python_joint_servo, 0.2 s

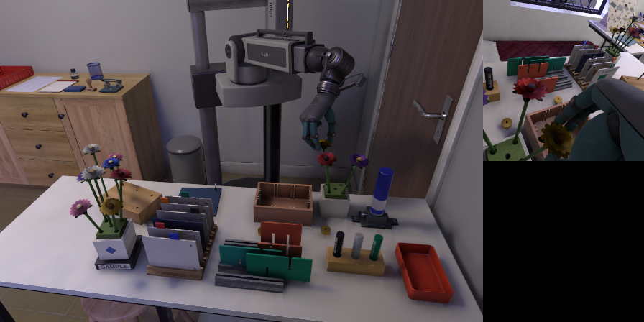R joints -16 96 35 -35 -79 96, 646 69 205, 29 12 -95, 31 -95 -3, 33, tips 14 22 121, 23 70 123, 7 70 122, -8 29 64, -17 31 56. Torso joints 640. Base. Camera 1370 -302 653, -83 16 -53, 21 98 -4
arm.servo_j([-0.286, 1.675, 0.035, -0.618, -1.387, 1.678])
arm.gripper.move(0.033)
arm.move_thumb(0.014, 0.022, 0.121)
arm.move_index(0.023, 0.070, 0.123)
arm.move_middle(0.007, 0.070, 0.122)
arm.move_ring(-0.008, 0.029, 0.064)
arm.move_little(-0.017, 0.031, 0.056)
torso.move(0.640)
base.move(0.000, 0.000, 0.000)

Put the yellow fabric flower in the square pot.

arm.servo_j([-0.288, 1.647, 0.037, -0.622, -1.365, 1.696])
arm.gripper.move(0.019)
arm.move_thumb(0.015, 0.037, 0.117)
arm.move_index(0.023, 0.062, 0.121)
arm.move_middle(0.006, 0.062, 0.120)
arm.move_ring(-0.009, 0.029, 0.064)
arm.move_little(-0.017, 0.031, 0.057)
